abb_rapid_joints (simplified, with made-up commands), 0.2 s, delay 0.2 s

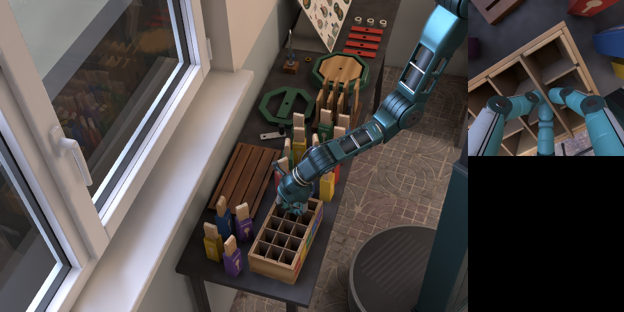R joints -78 17 70 -25 -51 -149, 222 433 94, 10 -3 -99, -57 -82 -3, 2, tips 0 -8 152, 11 6 153, -7 4 153. Torso joints 834. Base. Camera -586 1179 1527, 56 -39 -73, -64 -76 -9
MoveAbsJ [-78.3,16.6,70.1,-25.0,-51.4,-149.5], v10, fine, tool0;
g_MoveTo 2.3;
Set_thumb [0.0,-8.3,151.9];
Set_index [10.7,6.2,153.2];
Set_middle [-6.6,3.8,152.6];
Set_torso [833.5];
Set_base [0.0,0.0,0.0];

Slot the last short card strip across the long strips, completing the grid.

MoveAbsJ [-78.3,16.6,70.3,-25.0,-51.6,-149.5], v10, fine, tool0;
g_MoveTo 11.7;
Set_thumb [0.0,-13.6,152.8];
Set_index [11.7,7.2,152.2];
Set_middle [-13.2,7.1,152.2];
